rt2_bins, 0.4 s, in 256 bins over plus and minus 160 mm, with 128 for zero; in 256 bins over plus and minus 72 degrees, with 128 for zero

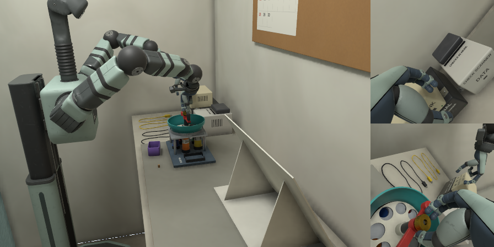R 503 -24 193, 0 0 -100, -4 100 0, 28, tips 11 18 104, 20 59 105, 5 59 105, -9 36 47. L 540 260 196, 1 0 -100, -100 1 -1, 45, tips 12 -10 105, 20 -68 105, 6 -68 105, -9 -34 55. Base. Camera 288 -1310 620, 15 93 -35, 98 -18 -5

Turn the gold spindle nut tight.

0 128 129 127 128 128 191 162 129 128 128 128 128 128 128 129 128 128 127 133 128 128 128 128 128 128 112 128 128 128 128 128 128 128 128 128 128 128 128 128 128 128
